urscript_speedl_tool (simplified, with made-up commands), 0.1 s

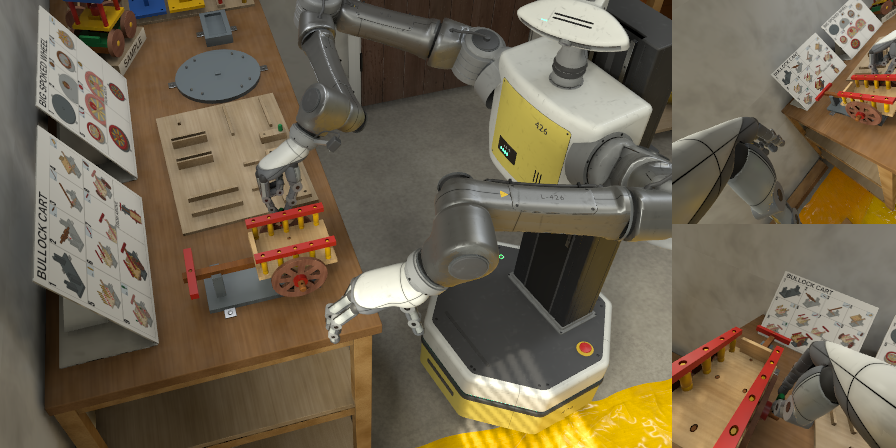R -148 1048 991, 2 96 -27, -96 -5 -27, 0, tips 17 39 134, 17 64 136, 7 47 72, -11 45 64. L 33 881 591, 0 100 0, 100 0 -5, 104, tips 9 10 133, 25 -112 135, 7 -113 135, -11 -113 131. Base. Camera 1174, -3 74 67, 100 3 0

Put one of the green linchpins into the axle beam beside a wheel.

right: speedl(in_tool([-0.004, -0.004, -0.002, -0.11, 0.13, -0.02]), a=5)
right: rq_move(254)
right: set_thumb([0.000, 0.000, 0.000])
right: set_index([0.000, 0.000, 0.000])
right: set_middle([0.000, 0.000, 0.000])
right: set_ring([0.000, 0.000, 0.000])
left: speedl(in_tool([-0.003, 0.001, 0.001, 0.00, 0.00, 0.00]), a=5)
left: rq_move(0)
left: set_thumb([0.000, 0.000, 0.000])
left: set_index([0.000, 0.000, 0.000])
left: set_middle([0.000, 0.000, 0.000])
left: set_ring([0.000, 0.000, 0.000])
set_base([0.000, 0.000, 0.00])
